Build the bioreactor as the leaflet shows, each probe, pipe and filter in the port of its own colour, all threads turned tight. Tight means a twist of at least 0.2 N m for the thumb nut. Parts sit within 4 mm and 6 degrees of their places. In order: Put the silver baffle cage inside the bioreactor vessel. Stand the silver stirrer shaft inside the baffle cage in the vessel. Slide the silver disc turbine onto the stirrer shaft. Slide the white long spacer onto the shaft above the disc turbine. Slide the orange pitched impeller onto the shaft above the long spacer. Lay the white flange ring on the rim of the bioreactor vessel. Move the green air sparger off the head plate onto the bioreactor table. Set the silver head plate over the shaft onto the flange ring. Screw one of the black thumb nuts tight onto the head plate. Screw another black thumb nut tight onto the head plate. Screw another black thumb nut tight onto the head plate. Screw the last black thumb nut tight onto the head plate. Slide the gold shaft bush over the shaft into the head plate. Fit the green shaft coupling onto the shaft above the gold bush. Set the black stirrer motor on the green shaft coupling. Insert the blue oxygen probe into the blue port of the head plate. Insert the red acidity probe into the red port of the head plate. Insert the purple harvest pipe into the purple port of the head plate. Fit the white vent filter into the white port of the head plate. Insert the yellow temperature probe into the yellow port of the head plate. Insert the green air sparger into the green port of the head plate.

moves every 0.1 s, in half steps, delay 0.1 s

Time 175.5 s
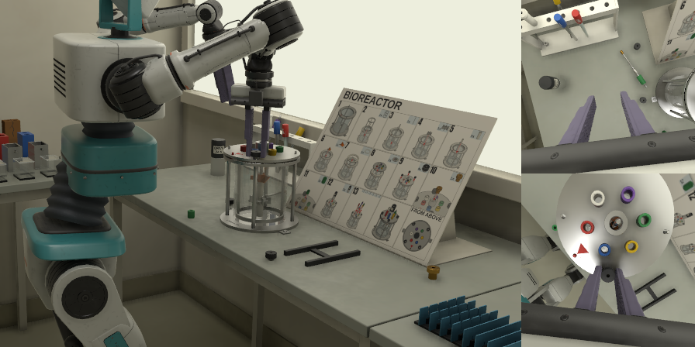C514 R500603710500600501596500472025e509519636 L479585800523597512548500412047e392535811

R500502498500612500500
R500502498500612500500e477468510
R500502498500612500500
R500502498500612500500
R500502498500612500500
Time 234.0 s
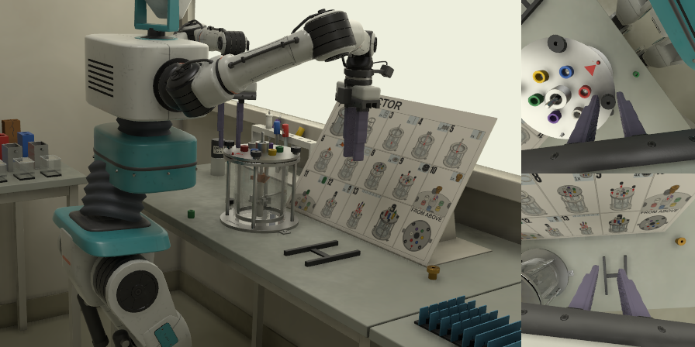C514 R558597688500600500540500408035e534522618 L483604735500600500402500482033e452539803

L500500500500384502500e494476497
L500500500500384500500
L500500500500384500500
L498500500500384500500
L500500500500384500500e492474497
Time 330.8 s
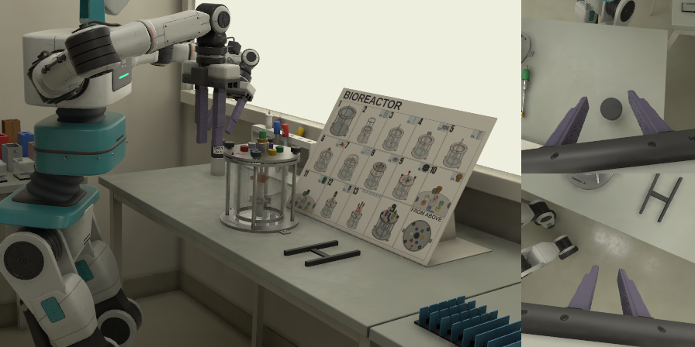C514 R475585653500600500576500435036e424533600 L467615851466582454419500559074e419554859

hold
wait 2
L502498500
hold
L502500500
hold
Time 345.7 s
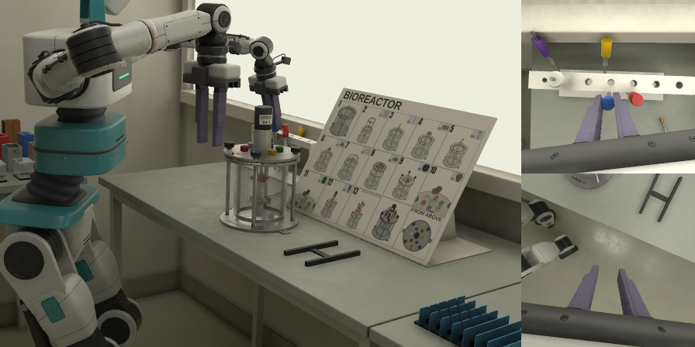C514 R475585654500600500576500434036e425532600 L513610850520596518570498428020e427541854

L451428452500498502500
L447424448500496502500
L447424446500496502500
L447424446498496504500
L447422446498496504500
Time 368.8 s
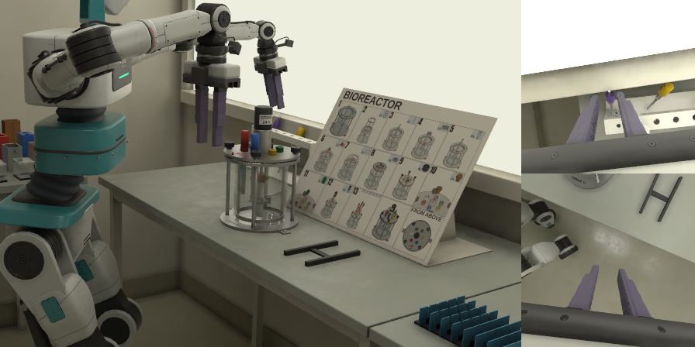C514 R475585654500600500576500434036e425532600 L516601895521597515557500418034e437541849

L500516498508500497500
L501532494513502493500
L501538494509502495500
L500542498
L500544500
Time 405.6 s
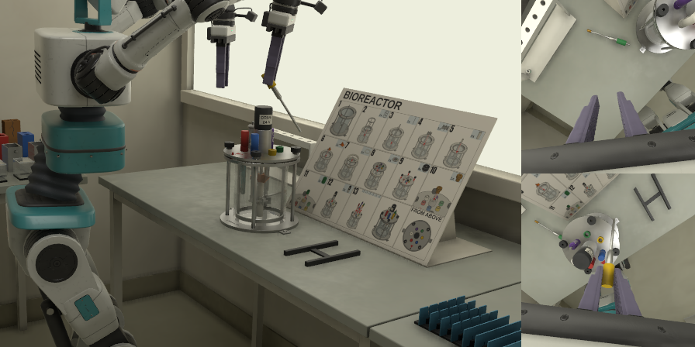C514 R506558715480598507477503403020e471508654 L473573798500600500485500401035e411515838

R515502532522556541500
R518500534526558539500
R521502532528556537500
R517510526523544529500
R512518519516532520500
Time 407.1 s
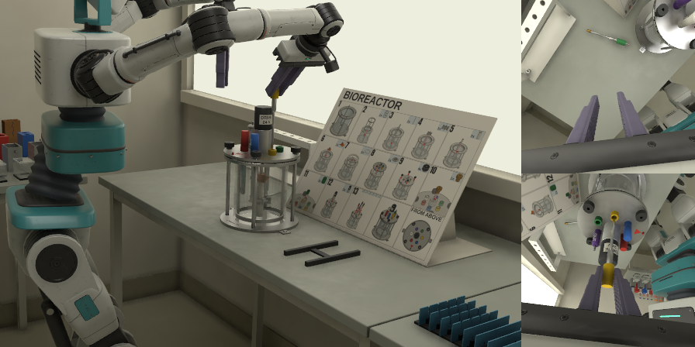C514 R510565723459571558419500442020e476523642 L473573798500600500485500401035e411515838

R500510500
hold
hold
hold
hold
R500524500
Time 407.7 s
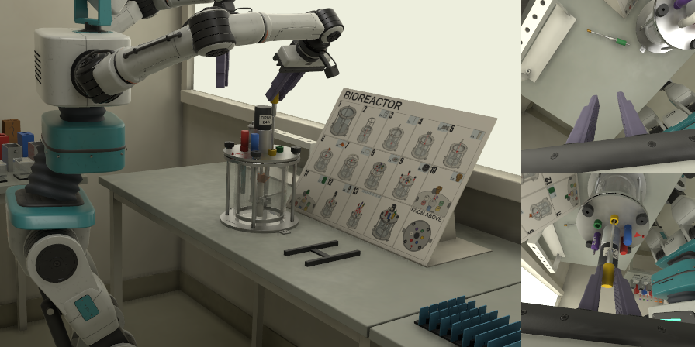C514 R510568723459571557419500442020e476524641 L473573798500600500485500401035e411515838

R500552500
R500570498500500500500e507534487
R500576498e507538487
R500570500
R500562500
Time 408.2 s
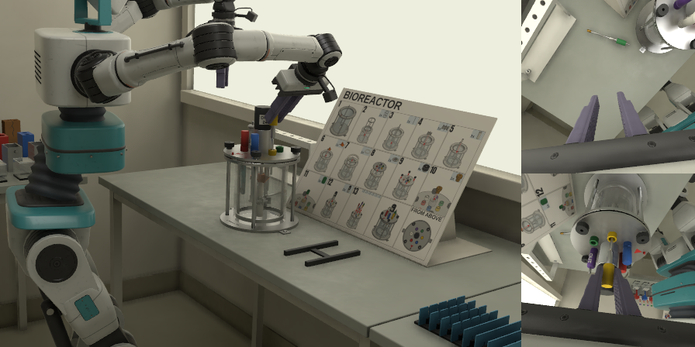C514 R510584723459571557419500442020e477531639 L473573798500600500485500401035e411515838

R500554500
R500548500
R500542500
R500532500
R500516500
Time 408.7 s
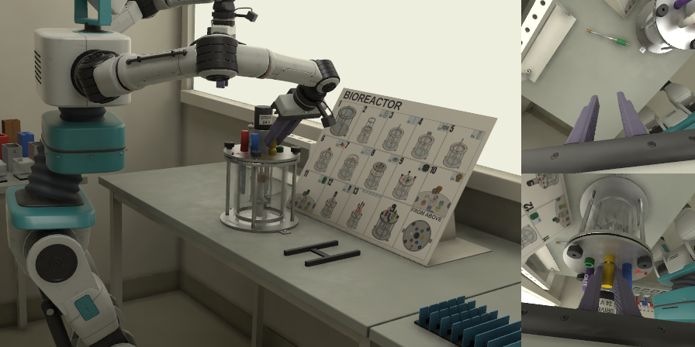C514 R510598723459571557419500442020e479537639 L473573798500600500485500401035e411515838

R500508500
hold
hold
R500508500498500500512 L502500500500500500492
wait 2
R500506500 L500500500
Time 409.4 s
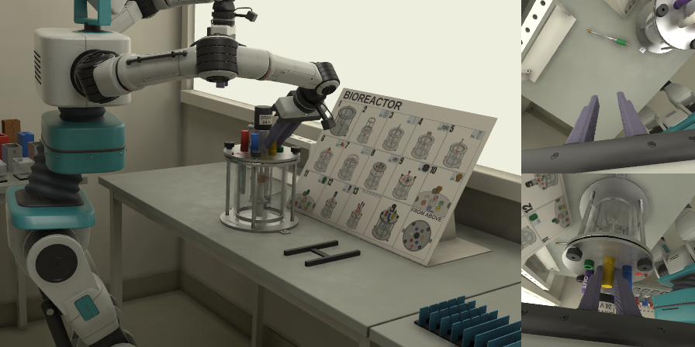C514 R510598723459571557419500442023e479537639 L473572798500600500485500401028e411515838

hold
hold
R500486500 L506512499500510500500
R500464500 L517534494500528500500
R503446490498496498500 L528556487500546500500
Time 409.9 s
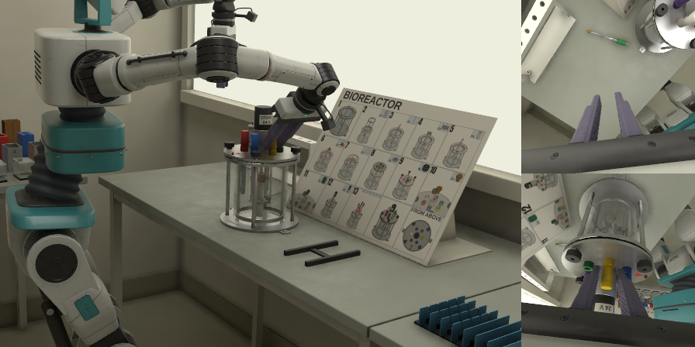C514 R510598723459571557419500442032e479537639 L474573798500600500482500402027e411516838

R505438472496492496500 L538574484500562500500
R508448445493482493500 L542584480500572500500e541544488
R513468413487472489500 L542588480500574500500e540544484
R511488397486468484500 L544586481500574498500e540548482
R506506390486466482500 L544586481500574498500e538550480
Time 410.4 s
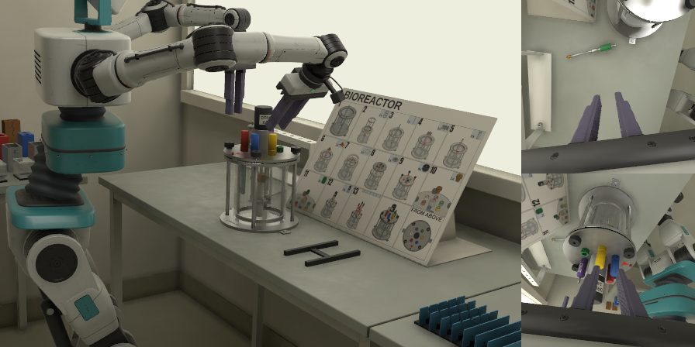C514 R512584711457577547427501432032e477532639 L484594793499600500430500428027e422527835

R504518388486464480500 L542586480500574498500e537552478
R502526390488464481500 L542586480500574498500e535552474
R500530391488466481500 L542586480500574500500e534552467
R502530392488466481500 L542586480500574500500e534554461
R502530392488466481500 L544586481498574498500e533558459
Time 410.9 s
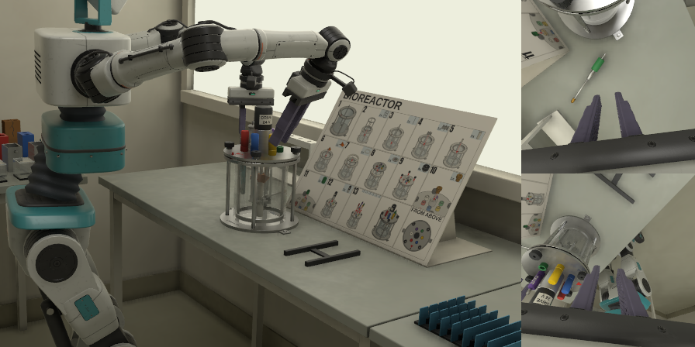C514 R513589681461589524453503412032e472531630 L496618788499600500400499491027e433542827

R502530392490466479500 L544586483498574498500e529556455
R502526404490470481500 L540578482500568498500
R502522422491476487500 L532562485500556496500
R501514450495484491500 L521540492500536498500
R500506480 L510516499500514498500
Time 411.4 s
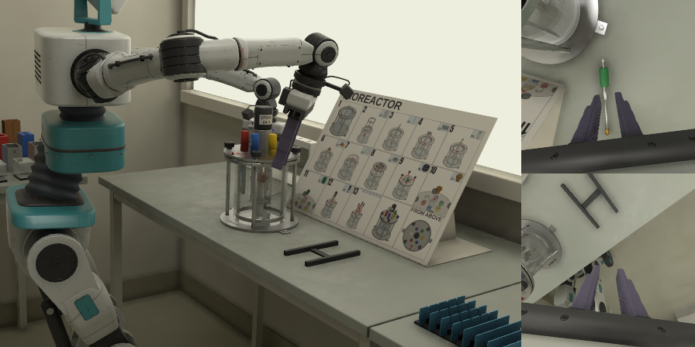C514 R513597654473596506481501402032e463536618 L506640783499600500415500553027e440557815

hold
R500498502498500500500
L500500500500500500500
R500500500
hold
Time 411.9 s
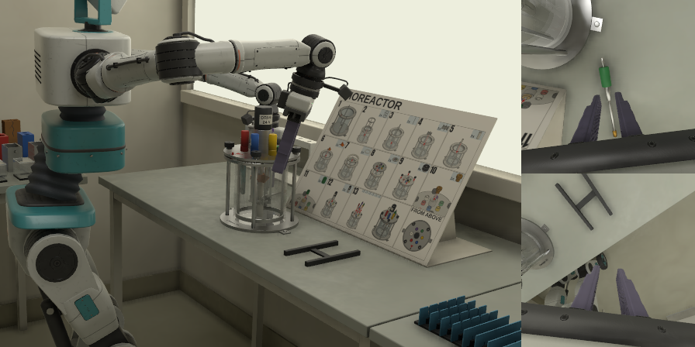C514 R513597651475597504484500401032e462537617 L507642783500600500419500559027e440558813

hold
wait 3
L498518500500498500500
L498538500500496500500
L498548500
L500542500
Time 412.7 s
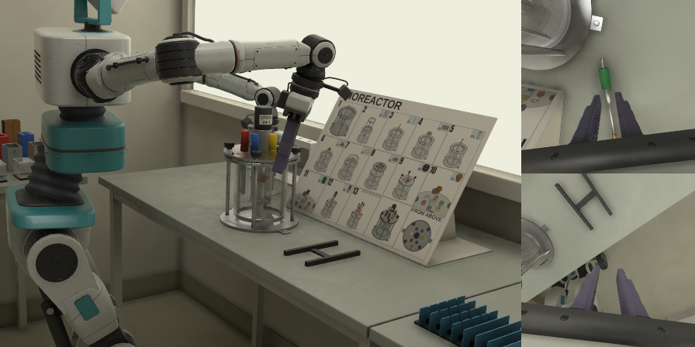C514 R513597651475597504484500401032e462537617 L507646783500600500418500557027e441561813

L500526498
L500508500
hold
hold
R500500500500500500503 L500500500500500500473
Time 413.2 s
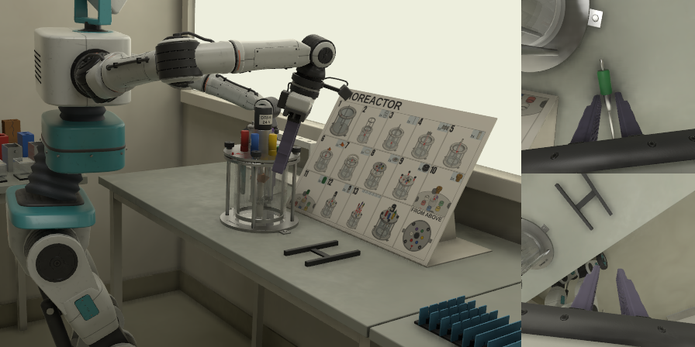C514 R513597651475597504484500401032e462537617 L507652782500600500418500557027e441564811

hold
hold
hold
hold
hold
R500498504
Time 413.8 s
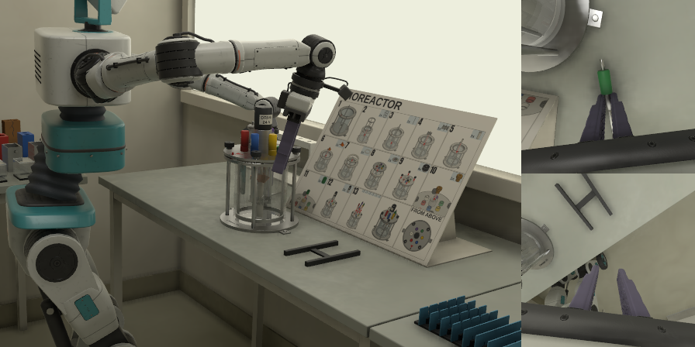C514 R513597651475597504484500401035e462537617 L507652782500600500418500557011e441564811

R492490521500504500500
R483478542500510498500e496486502 L500496500
R475466564498514498500 L500478500
R469458579498518498500 L500456502
R467456585498520498500 L498444500498498502500e499460510
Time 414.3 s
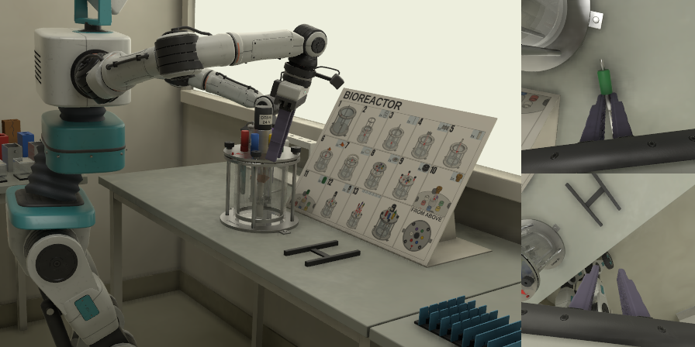C514 R509592662476597505476499403035e462534618 L507649782500600500418500557011e440563812

R467456585498520498500 L493438493491496505500e494466515
R466456587498520496500 L472428479472488513500e490482533
R466456587500520498500e509464529 L454420463451478523500e479492548
R466454587500518498500e508454533 L446412456438474530500e474504552
R469456585500518496500 L445410454434474531500e468514555
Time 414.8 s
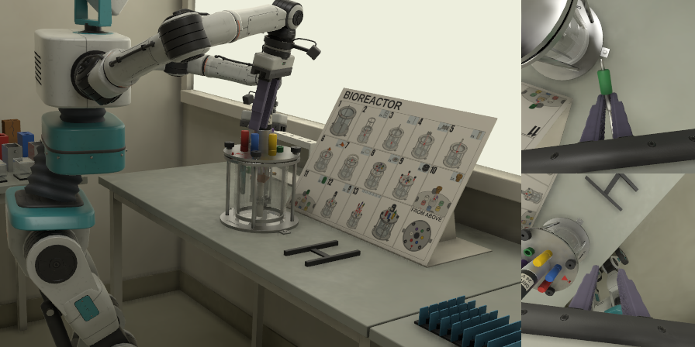C514 R500579686481598507458499409035e464526624 L500629777490596473411503546011e438557820

R469458585498520498500 L445410454431474529500
R467456585498520498500 L447406454431474525500
R466456587500520498500 L448404456429474521500
R467456585500520498500 L452402459428474516500e426556566
R469456585500520496500 L454400461428472514500e417564559
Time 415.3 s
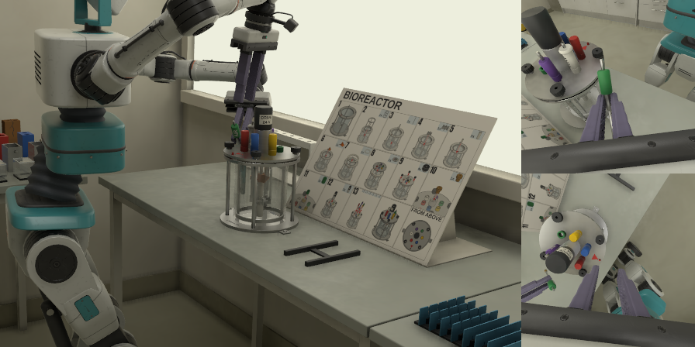C514 R491567710485598509442498419035e466514636 L485603764485556419402504520011e425565838

R469456585498520496500 L456402463430474511500e413590541
R467456585498518498500 L463416472439478507500e422598518
R469458583500518498500 L474434483451482507500e437584501
R471464585500520496500 L487462491473490505500e464548496
R470472589498520496500 Le488518497
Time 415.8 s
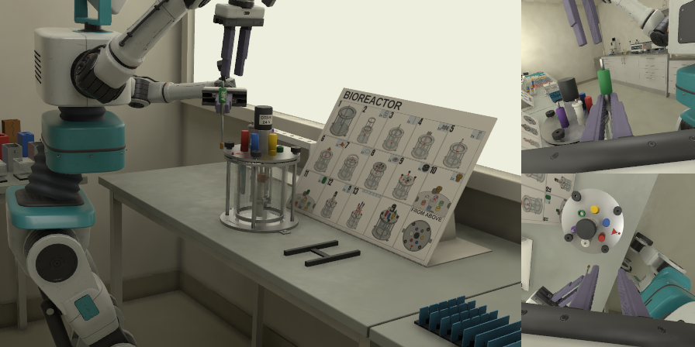C514 R482555733490599509428499431035e465501655 L476581757502505400400500498011e404586847

R474494594498520498500 L500500500498500500500
R480514592498520498500 L500502500
R484522575500516498500
R488518553500510498500
R495510528500506500500
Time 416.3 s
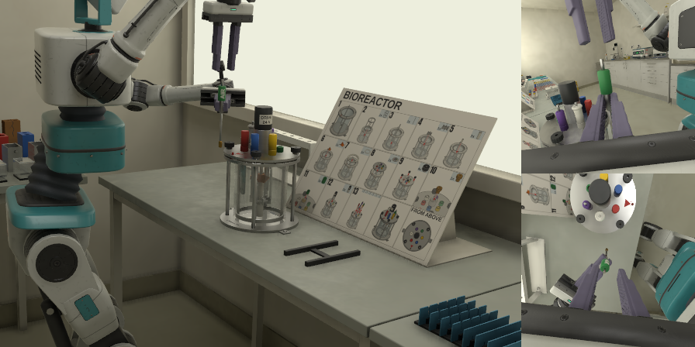C514 R475556757494599508417500445035e462495677 L475581757503503400400500497011e402589847

R501504510502502500500
hold
R500500498
R500502500
R500516500
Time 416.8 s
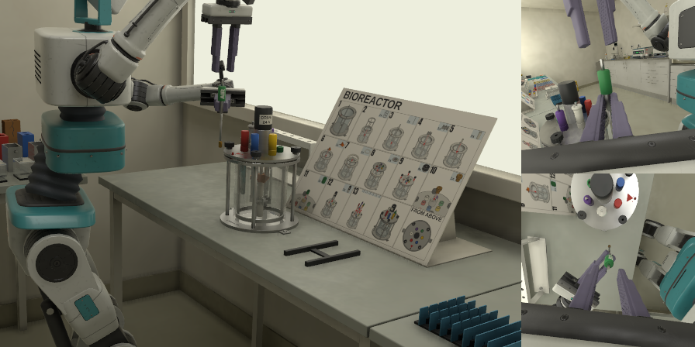C514 R475557759494599509416500446035e462495680 L475581757503504400400500497011e402589847

R500532500
R500540500e504504498
R500542500e504506498
R498542500e508508499
R500542500e510508499
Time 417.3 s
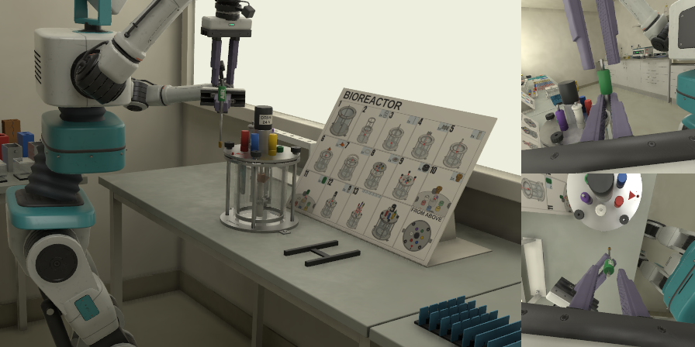C514 R475566759494599509416500446035e463496680 L475581757503504400400500497011e402589847

R502542500e510508501
R500538500
R498520500
R500506500
hold
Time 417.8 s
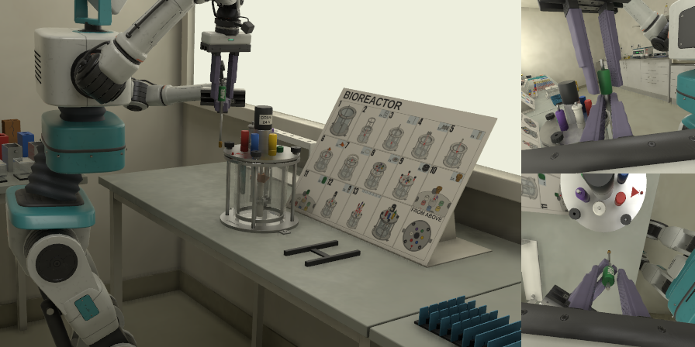C514 R475575759494599509416500446035e466498680 L475581757503504400400500497011e402589847

hold
R500500500500500502465
hold
R500498500500500500500
hold
hold
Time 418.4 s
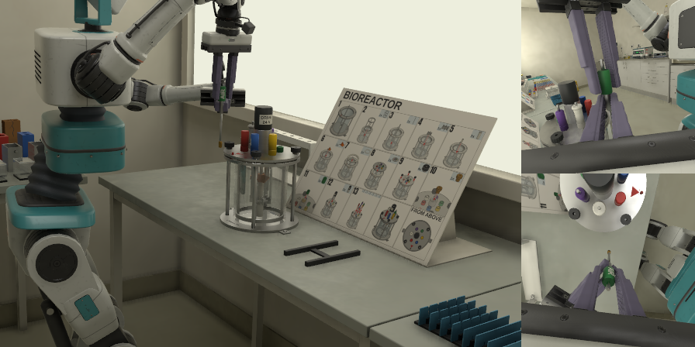C514 R475575759494599509416499446020e466498680 L476581757503504400400500497011e402589847

R500500500
hold
hold
hold
hold
L500500500500500500523
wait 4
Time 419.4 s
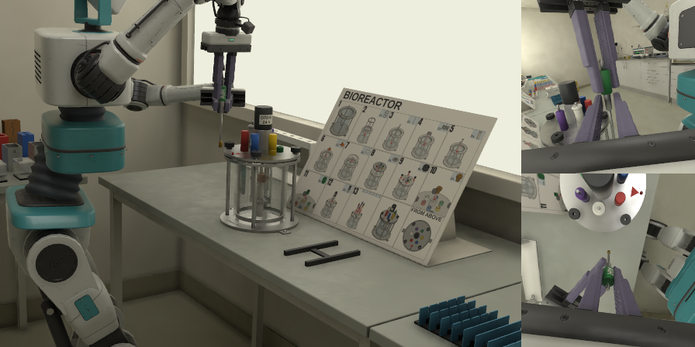C514 R475575759494599509416500446020e466498680 L475581757503504400400500497032e402589847

hold
L499500512
L499498532e492506501
L498498552e487506505
L497500566502498500500
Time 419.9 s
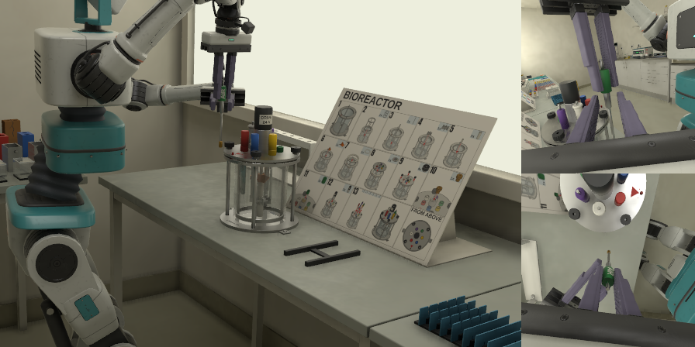C514 R475575759494599509416500446020e466498680 L475580760503504400400500497034e401589847

L494506576514492503500
L487516587531482507500
R506490499500498500500 L480522592543474509500
R518476498500492500500 L480524596547472511500e424428548
R539462494500484500500 L479526600549472513500
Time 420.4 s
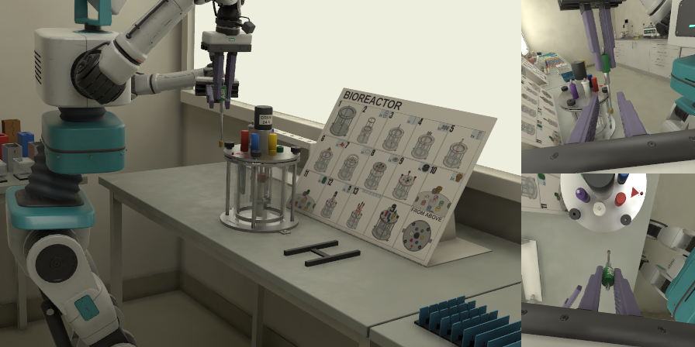C514 R476574759494599509416500445020e466499680 L472584782515525404401497484034e389581856

R561454491500474500500 L477526602549472515500
R576450488500470500500 L475526602548472517500
R580450487500468498500 L475526604546472519500
R580454485500466498500 L473524604546472523500
R583462479500466498500 L471522605543472527500
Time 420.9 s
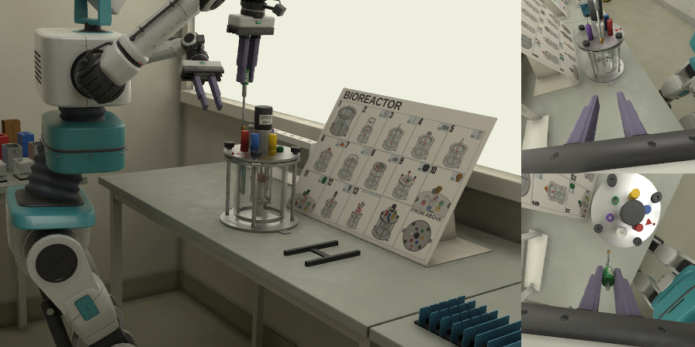C514 R492562756491599508432500427020e470503682 L466591811531567432410497456034e372565863

R586474471500468498500 L471522605543470529500
R586488463500468498500 L469522605543470529500e502474502
R570504449500466498500 L470516593537474526500e504474502
R542518432500464498500 L476512574528480521500e508480501
R519528436500470498500 L485508547519488514500e510492499
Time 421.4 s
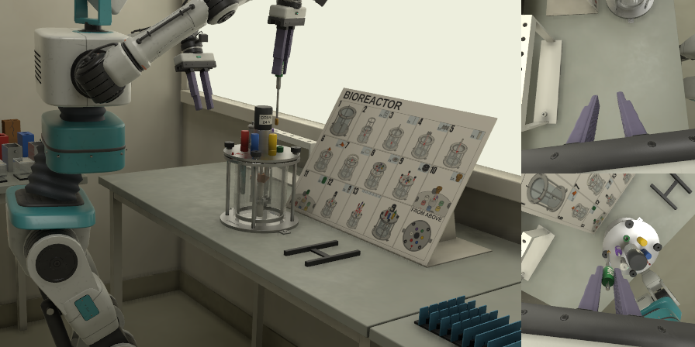C514 R514556747490599505458500409020e474510688 L458596839524593473427499432034e371558864

R503534456500482500500 L494502519509494507500
R494530477498490500500
hold
hold
hold
